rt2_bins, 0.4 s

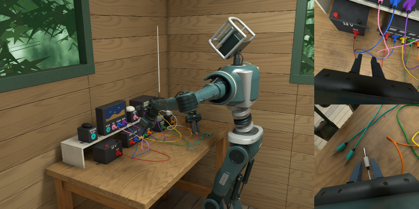R 335 -113 839, -40 30 -86, 60 80 0, 27. L 436 401 978, 50 0 -87, 1 -100 1, 27. Base. Camera -486 1632 1559, 53 -81 -26, -84 -54 -3

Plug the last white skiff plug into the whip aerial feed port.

0 128 128 123 128 128 128 255 128 128 128 128 128 128 192 128 128 128
